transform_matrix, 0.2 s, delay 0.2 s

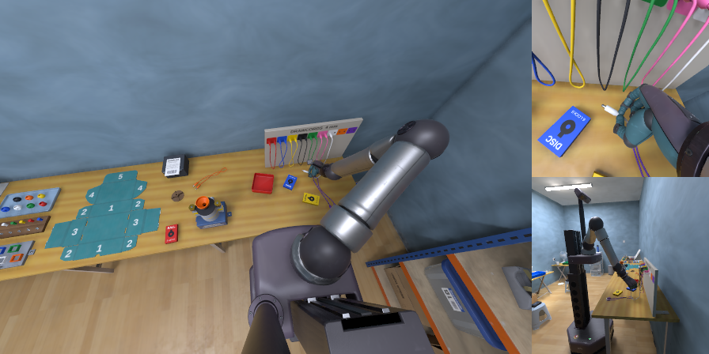R 508 -149 61, 4 33 -94, 93 -36 -8, 0, tips 18 40 106, 19 52 107, 7 46 61, -10 42 55, -22 43 50. Base. Camera 10 145 902, 51 -5 -86, -10 -99 0
matrix: 0.365 0.930 0.040 0.508 0.875 -0.357 0.328 -0.149 0.319 -0.084 -0.944 0.061; gripper: 0.000; thumb: 0.018 0.040 0.106; index: 0.019 0.052 0.107; middle: 0.007 0.046 0.061; ring: -0.010 0.042 0.055; little: -0.022 0.043 0.050
base: 0.000 0.000 0.000

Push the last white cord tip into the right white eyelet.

matrix: 0.801 0.597 0.031 0.517 0.525 -0.728 0.441 -0.207 0.286 -0.337 -0.897 0.156; thumb: 0.022 0.065 0.088; index: 0.025 0.030 0.089; ring: -0.010 0.043 0.056; little: -0.022 0.042 0.050
